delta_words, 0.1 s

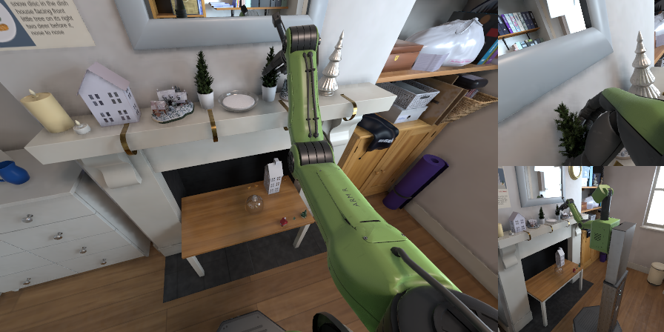R 84 203 698, -54 64 54, 70 0 71, 52, tips 15 10 124, 24 76 125, 6 77 125, -10 42 59. Base. Head -14 45. Camera 1064, 0 70 71, 100 0 0

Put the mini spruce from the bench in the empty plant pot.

R down 2 tipaway 0 close 15t501507500i500498499m500496499r500500500 E500499
